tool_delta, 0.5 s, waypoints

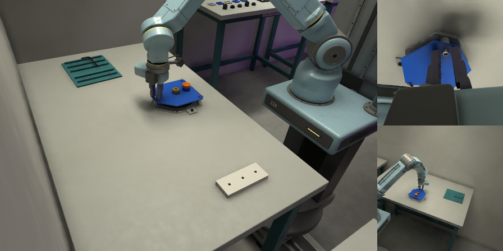R -68 493 772, 1 100 1, -85 0 52, 17. Base. Camera 543, 4 62 78, 100 -6 0

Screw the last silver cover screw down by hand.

R492504500499500371500 B500500500
